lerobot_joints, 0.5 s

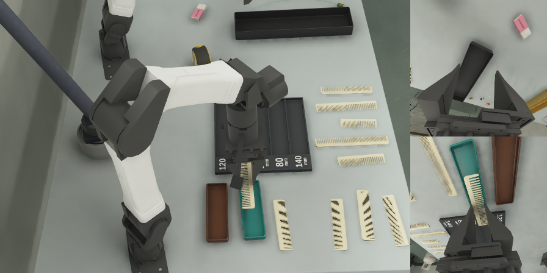R joints 28 -2 121 59 90 -52, 284 -222 56, 2 0 -100, -98 17 -2, 24. L joints 0 25 73 82 89 3, 398 293 127, 0 -2 -100, -5 100 -2, 75. Camera 116 -976 1110, 8 64 -76, 98 -19 -6
{"right_j1.pos": 28.0, "right_j2.pos": -1.6, "right_j3.pos": 121.0, "right_j4.pos": 59.3, "right_j5.pos": 90.5, "right_j6.pos": -52.0, "right_grip.pos": 32, "left_j1.pos": 0.1, "left_j2.pos": 24.6, "left_j3.pos": 73.2, "left_j4.pos": 82.0, "left_j5.pos": 88.6, "left_j6.pos": 2.9, "left_grip.pos": 100}

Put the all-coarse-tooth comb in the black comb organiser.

{"right_j1.pos": 45.0, "right_j2.pos": 12.3, "right_j3.pos": 104.2, "right_j4.pos": 64.0, "right_j5.pos": 90.5, "right_j6.pos": -33.4, "right_grip.pos": 28, "left_j1.pos": 0.1, "left_j2.pos": 24.6, "left_j3.pos": 73.2, "left_j4.pos": 82.0, "left_j5.pos": 88.6, "left_j6.pos": 2.9, "left_grip.pos": 100}
